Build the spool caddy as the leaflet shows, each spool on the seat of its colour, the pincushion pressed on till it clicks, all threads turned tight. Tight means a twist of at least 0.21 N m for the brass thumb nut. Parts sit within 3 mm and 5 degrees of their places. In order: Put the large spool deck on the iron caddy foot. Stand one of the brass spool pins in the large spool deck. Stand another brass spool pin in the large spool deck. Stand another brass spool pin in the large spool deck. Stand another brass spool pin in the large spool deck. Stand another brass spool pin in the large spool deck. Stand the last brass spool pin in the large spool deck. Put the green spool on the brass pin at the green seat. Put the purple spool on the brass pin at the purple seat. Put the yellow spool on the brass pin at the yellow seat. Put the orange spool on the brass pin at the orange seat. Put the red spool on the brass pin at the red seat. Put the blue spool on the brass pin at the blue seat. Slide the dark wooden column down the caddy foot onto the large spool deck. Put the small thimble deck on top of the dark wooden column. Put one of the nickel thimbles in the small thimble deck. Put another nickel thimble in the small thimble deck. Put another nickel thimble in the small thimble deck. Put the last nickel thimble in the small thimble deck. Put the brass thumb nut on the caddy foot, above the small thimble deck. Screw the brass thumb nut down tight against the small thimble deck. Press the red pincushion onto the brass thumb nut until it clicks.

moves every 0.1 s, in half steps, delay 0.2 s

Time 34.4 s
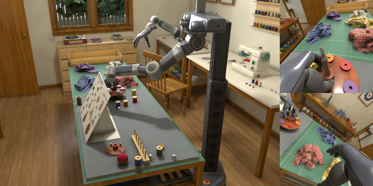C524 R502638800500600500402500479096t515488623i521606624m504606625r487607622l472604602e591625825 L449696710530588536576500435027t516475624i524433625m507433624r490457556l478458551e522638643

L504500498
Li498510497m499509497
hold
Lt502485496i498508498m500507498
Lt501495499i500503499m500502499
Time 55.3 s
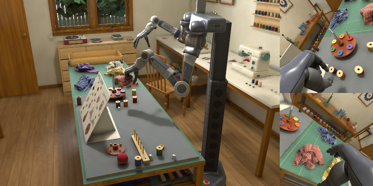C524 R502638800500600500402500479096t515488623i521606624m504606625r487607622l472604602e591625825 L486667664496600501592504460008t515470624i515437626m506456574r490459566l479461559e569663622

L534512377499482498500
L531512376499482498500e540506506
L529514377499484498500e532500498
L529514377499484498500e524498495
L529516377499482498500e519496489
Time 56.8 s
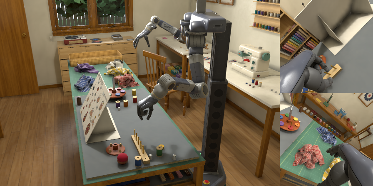C524 R502637799500600500402500479096t515488623i521606624m504606625r487607622l472604602e591625825 L506682562499600500599501510008t515470624i515437626m506456574r490459566l479461559e585657609

L497528387497482499500
L487528400497484499500
L481522430498488501500
L477516460498492501500
L486508484
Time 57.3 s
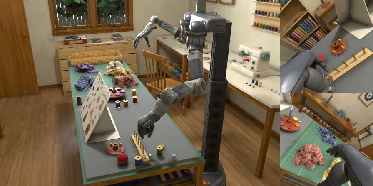C524 R502637799500600500402500479096t515488623i521606624m504606625r487607622l472604602e591625825 L506690531500600501597500526008t515470624i515437626m506456574r490459566l479461559e576645596

hold
L501498502
hold
L501502502
L503514501
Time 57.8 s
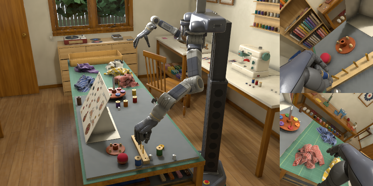C524 R502637799500600500402500479096t515488623i521606624m504606625r487607622l472604602e591625825 L503691528500600500596500528008t515470624i515437626m506456574r490459566l479461559e573644594

L503524501
L503528501
L503528501
L502516504
L502504504
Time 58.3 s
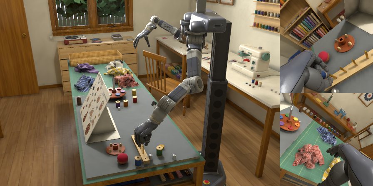C524 R502637799500600500402500479096t515488623i521606624m504606625r487607622l472604602e591625825 L503697528500600500596500528008t515470624i515437626m506456574r490459566l479461559e573644595

hold
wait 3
L501498502
L502498504
hold
L503498501
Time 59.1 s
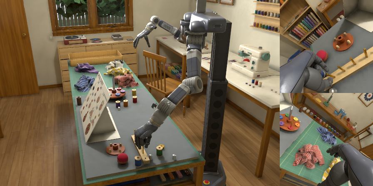C524 R502637799500600500402500479096t515488623i521606624m504606625r487607622l472604602e591625825 L503698528500600500596500528008t515470624i515437626m506456574r490459566l479461559e573645596

hold
hold
hold
L504498498
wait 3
Lt500496500i501507499
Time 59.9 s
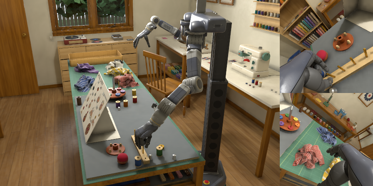C524 R502637799500600500402500479096t515488623i521606624m504606625r487607622l472604602e591625825 L503698528500600500596500528008t515470624i515437626m506456574r490459566l479461559e573645596

hold
Lt500496500i501506500
Lt500496500i500504500
Lt500496500i500504500
Lt500496500i501505500
Lt500499500i500503500
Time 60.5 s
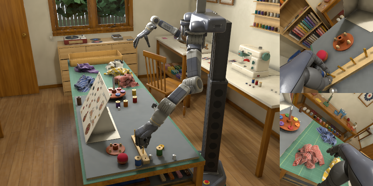C524 R502637799500600500402500479096t515488623i521606624m504606625r487607622l472604602e591625825 L503698528500600500596500528000t515464624i516445626m506456574r490459566l479461559e573645596

Lt501497499i501504498m500500499r500500499l500500499
L503486501m500500498r500500498l500500498
L503462501t501494499i501505499m500500497r499500497e512494492
L492434506500502500500t500494499m500500497l500499498
L475408512500508500500
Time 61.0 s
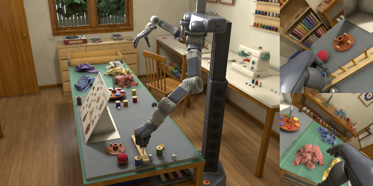C524 R502637799500600500402500479096t515488623i521606624m504606625r487607622l472604602e591625825 L503695528500600500596500528000t515464624i517446626m506456572r490459564l479461558e574644595

L458396528500514500500
L449400552500516500500
L447412572500516500500m500500499r500500499l501500499
L449420585502516499500
L451430595502516499500e485494500
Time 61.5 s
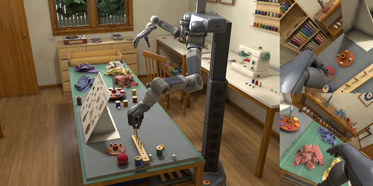C524 R502637799500600500402500479096t515488623i521606624m504606625r487607622l472604602e591625825 L491669539500600499599500516000t515463625i517446626m506456570r490459563l478460556e570640592

L452438601500516500500e483496501
L453446605502516499500e476496505
L455452608502516499500
L457456612502516499500
L456462615503516501500
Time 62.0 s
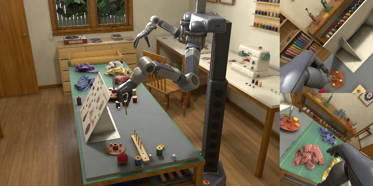C524 R502637799500600500402500479096t515488623i521606624m504606625r487607622l472604602e591625825 L478653567500600499600500501000t515463625i517446626m506456569r490459562l479460556e564639593

L456466615501516502500
L458468616500514500500e458490510
L461472617502514499500e457486511
L461476617502516499500e451486518
L462480619500516500500e449488523
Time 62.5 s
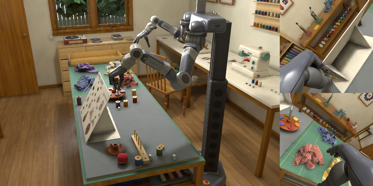C524 R502638799500600500402500479096t515488623i521606624m504606625r487607622l472604602e591625825 L466644599501600500599499487000t515463625i517446626m506456569r490459562l479460556e553637596

L463482620500516500500e446488527
L463486620501516502500e446486531
L465490621501516502500e446484536
L467494621502516499500t502495498e446484540
L467498621502516499500e446484545
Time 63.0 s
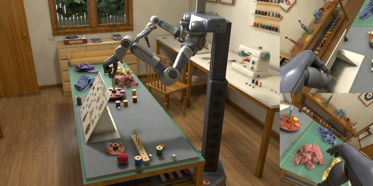C524 R502637800500600500402500479096t515488623i521606624m504606625r487607622l472604602e591625825 L455640632501600500596499472000t515463625i517446626m506456569r490459562l479460556e539633604

L467502621501514502500e448484550
L468504622501514502500e450484554
L471510623501516502500e452484559
L474514622501516502500e457486564
L475520619500516500500e461486568
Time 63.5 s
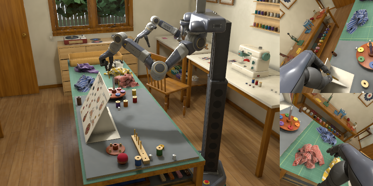C524 R502638800500600500402500479096t515488623i521606624m504606625r487607622l472604602e591625825 L445641666501600500591499458000t516463624i517447626m506456569r490459562l479460556e524628618

L477528618500516500500e464486571
L481530608501514502500e473490565
L486532590501512502500e482494557
L491530568501508502500
L496522544501506502500
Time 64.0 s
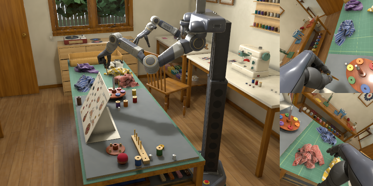C524 R502638800500600500402500479096t515488623i521606624m504606625r487607622l472604602e591625825 L439649697502600499584498446000t516463624i517447626m506456569r490459562l479460556e516625636

L500516529503504501500
L499514527503504501500
L500512520501504502500
hold
L502500499
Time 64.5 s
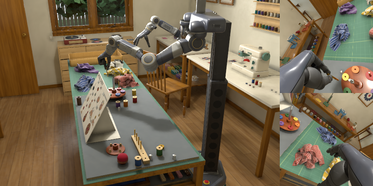C524 R502638800500600500402500479096t515488623i521606624m504606625r487607622l472604602e591625825 L438654708501600500581499442000t516463624i517447626m506456569r490459562l479460556e515625643

hold
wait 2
L503498497
L504498494
hold
hold
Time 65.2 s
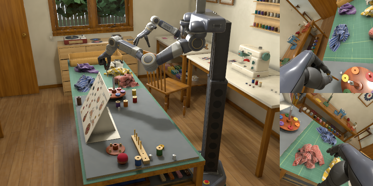C524 R502638800500600500402500479096t515488623i521606624m504606625r487607622l472604602e591625825 L438654708501600500581499442000t516463624i517447626m506456569r490459562l479460556e515626643

hold
L507514516501500502500
L510534537504500505500
L513558549506500508500t500495499
L514576551506500508500
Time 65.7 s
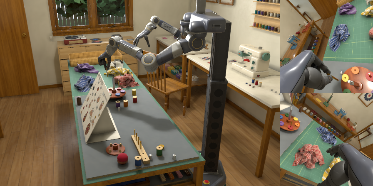C524 R502638800500600500402500479096t515488623i521606624m504606625r487607622l472604602e591625825 L438657710500600501581501442000t516463624i517447626m506456569r490459562l479460556e516628645

L514582544506500508500
L509578535506500508500e519532513
L508560523505500506500
L507540510504500505500
L503528503
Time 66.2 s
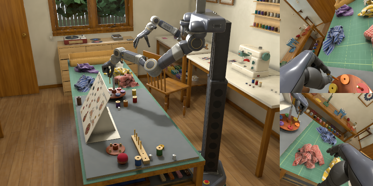C524 R502638800500600500402500479096t515488623i521606624m504606625r487607622l472604602e591625825 L441677722493600506581509442000t515464625i517447626m506456569r490459562l479460556e521637649

L504522498501500502500
hold
L503502497
L501498497
hold
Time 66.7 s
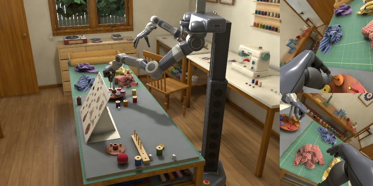C524 R502638800500600500402500479096t515488623i521606624m504606625r487607622l472604602e591625825 L441683724491599507581511442000t515464625i517447626m506456569r490459562l479460556e522640649

hold
L502500499
L500502500
L500506500
L502510499
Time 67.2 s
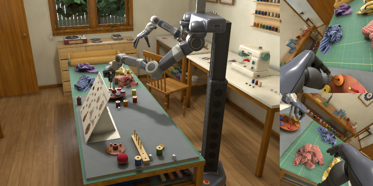C524 R502638800500600500402500479096t515488623i521606624m504606625r487607622l472604602e591625825 L441684724491599507581511442000t515464625i517447626m506456569r490459562l479460556e522640650

L504514498
L503512497
hold
L504500498
hold
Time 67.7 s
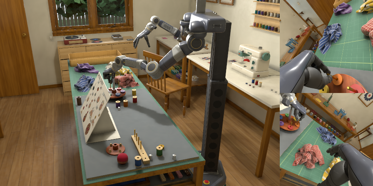C524 R502638800500600500402500479096t515488623i521606624m504606625r487607622l472604602e591625825 L441687724491599507581511442000t515464625i517447626m506456569r490459562l479460556e523640650

hold
L502498499500498500500t500496499i500503499
Lt500499500i500501500
Lt500501500i500499500
L503498497501502502500t500502500i500497501
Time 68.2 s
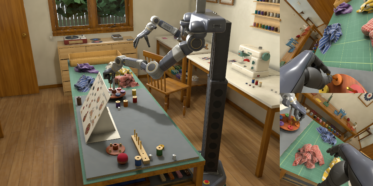C524 R502638800500600500402500479096t515488623i521606624m504606625r487607622l472604602e591625825 L441687724491599507581511443000t515464625i516447626m506456569r490459562l479460556e523640651

Lt500503500i500497500
L503492497500500500500t500504500i499496500
L503466497t500506500i499491499m500500502r500500502l500500502
L502440495500498500500t500503499i499492499m500500504
L506426489500496500500m500501503
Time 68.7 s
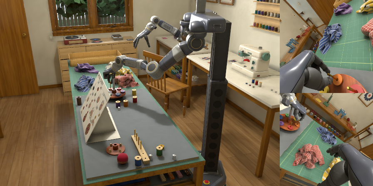C524 R502638800500600500402500479096t515488623i521606624m504606625r487607622l472604602e591625825 L441684724491599507581512442004t515469625i516442626m506456570r490459562l479460556e523640650

L508422483499494498500m500500502r500500502l500500502
L511428475499494498500m500500502e486476480
L512436468499496498500r500500502
L514446458499496498500l501501501
L515452451499496498500i500501500
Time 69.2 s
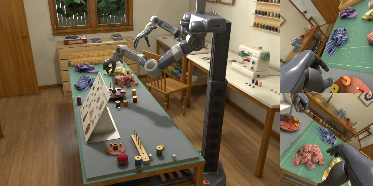C524 R502638800500600500402500479096t515488623i521606624m504606625r487607622l472604602e591625825 L443665719491599506583511446008t515470624i515436625m507457574r490459565l478460559e520635644

L520454438499494498500
L527456424499494498500
L534464401499492498500
L539474383499490498500e536518431
L542484375499490498500e546520428
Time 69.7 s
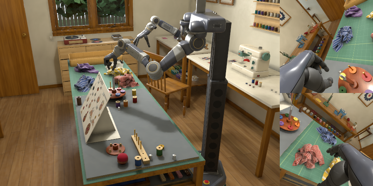C524 R502638800500600500402500479096t515488623i521606624m504606625r487607622l472604602e591625825 L448653700492600505587510451008t515470624i516437625m507457574r490460566l479461560e524637632

L543494373498492496500
L541502373498492496500
L542510375498492496500
L542516375498490496500
L542518375498490496500e568524462
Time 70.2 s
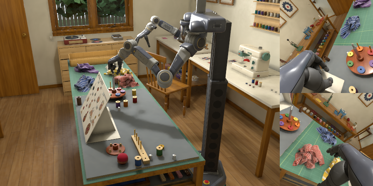C524 R502638800500600500402500479096t515488623i521606624m504606625r487607622l472604602e591625825 L459651666493600504591508459008t515470624i516437625m507457574r490460566l479461560e540645615

L541522373498492496500e568520467
L540526376499492498500e566522476
L541528378499490498500e563520484
L541528378498490496500
L539530379498490496500
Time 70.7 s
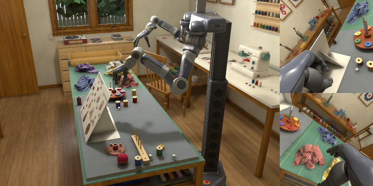C524 R502637799500600500402500479096t515488623i521606624m504606625r487607622l472604602e591625825 L471659628494600502595506468008t515470624i516437625m507457574r490460566l479461560e559652608

L540534381499490498500
L540536381499490498500
L540536381498490496500e536498488
L538536381498492496500e530494484
L538538381499490498500e524492485
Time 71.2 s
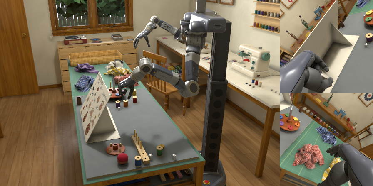C524 R502637800500600500402500479096t515488623i521606624m504606625r487607622l472604602e591625825 L481667598497600501597504477008t515470624i516437625m507457574r490460566l479461560e572654606

L539542383499490498500e519490485
L541542382497490499500e513486481
L539542383497490499500e507482477
L539544383499490498500e500474471
L537544384499490498500e494468468
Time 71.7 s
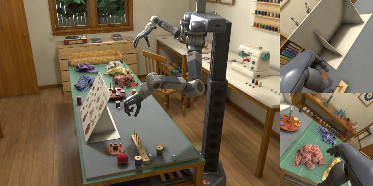C524 R502638799500600500402500479096t515488623i521606624m504606625r487607622l472604602e591625825 L491679566498600501599502485008t515470624i516437625m507457574r490460566l479461560e577651601

L535544389497490499500
L531540409497492499500
L525530434497494499500
L513514466
L505504491
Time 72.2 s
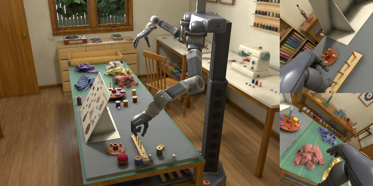C524 R502637799500600500402500479096t515488623i521606624m504606625r487607622l472604602e591625825 L500691539500600500600500493008t515470624i516437625m507457574r490460566l479461560e573642593

hold
L502498504500500500500
L503498501
hold
L503500501
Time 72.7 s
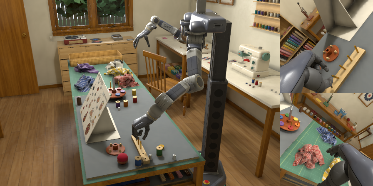C524 R502637799500600500402500479096t515488623i521606624m504606625r487607622l472604602e591625825 L500691537500600500600500493008t515470624i516437625m507457574r490460566l479461560e573641593

L501512502
L501526502
L502530504
L502526504
L503516501
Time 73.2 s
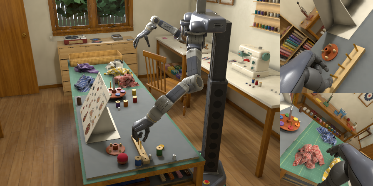C524 R502637799500600500402500479096t515488623i521606624m504606625r487607622l472604602e591625825 L500696538500600500600500493008t515470624i516437625m507457574r490460566l479461560e572642593

hold
hold
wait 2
L502498504
hold
L502498504
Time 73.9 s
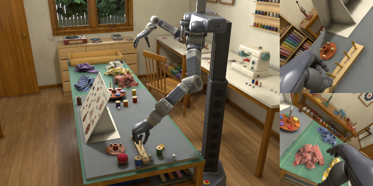C524 R502637799500600500402500479096t515488623i521606624m504606625r487607622l472604602e591625825 L500698538500600500600500493008t515470624i516437625m507457574r490460566l479461560e572642594

hold
hold
L503500501
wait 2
L504498498
hold
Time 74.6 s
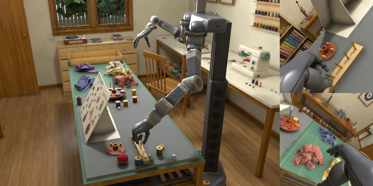C524 R502637799500600500402500479096t515488623i521606624m504606625r487607622l472604602e591625825 L500698538500600500600500493008t515470624i516437625m507457574r490460566l479461560e572643594

hold
hold
Lt500496500i500505500
hold
Li500505500
Lt500497500i501505500
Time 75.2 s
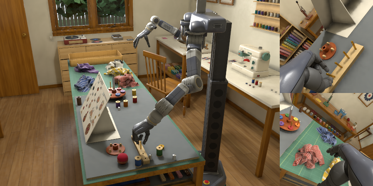C524 R502637799500600500402500479096t515488623i521606624m504606625r487607622l472604602e591625825 L500698538500600500600500493004t515467624i516440626m507457574r490460566l479461560e572643594

Lt500497500i501505500
Li501505500
Lt500497501i501505500
Lt500501500i500502499
Lt500497499i500504498m500500498r500500498l500500499
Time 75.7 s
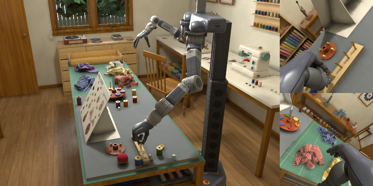C524 R502637799500600500402500479096t515488623i521606624m504606625r487607622l472604602e591625825 L500698538500600500600500493000t515465624i517446626m507457574r490460566l479461560e572643594

Li500503498m500500497r500500497l500500498
L503486501t501492498i501504499l500500497
L503462501m500500497r500500497
L500430509l500499498
L494404525500498500500t501493499i500503499m500500498e519496494
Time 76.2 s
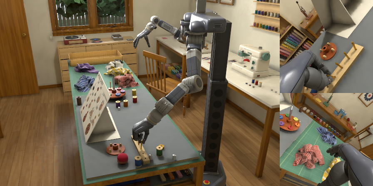C524 R502637799500600500402500479096t515488623i521606624m504606625r487607622l472604602e591625825 L500695538500600500600500493000t515465625i517449626m507457571r490460563l479461557e572642594

L483400550e520502500
L472412579502496499500
L462432601502496499500
L457450612
L455464617502498499500
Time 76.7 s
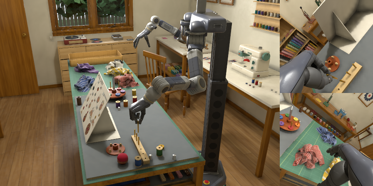C524 R502637799500600500402500479096t515488623i521606624m504606625r487607622l472604602e591625825 L494671554500600500600500496000t515464625i516448626m507457569r490460562l478460556e576645595

L455476619502496499500e487522524
L455484619e484518523
L455490619501496502500e476516524
L454494620
L454498622502498499500
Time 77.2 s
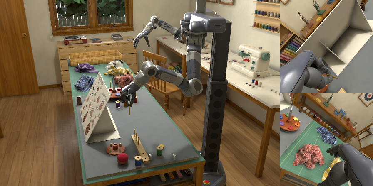C524 R502637799500600500402500479096t515488623i521606624m504606625r487607622l472604602e591625825 L481665587500600500600500499000t515464625i516448626m507457569r490460562l478460556e572651602

L454502622502498499500
L454506620500496500500
L455508619501496502500e455500521
L455510619
L455510619501496502500
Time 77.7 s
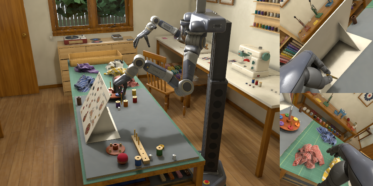C524 R502638800500600500402500479096t515488623i521606624m504606625r487607622l472604602e591625825 L468666621500600501600500502000t515464625i516448626m507457569r490460562l478460556e561653609

L455512619
L455514617500496500500
L455514617e432478538
L455516619501498502500e432476544
L455518617501496502500e435476554
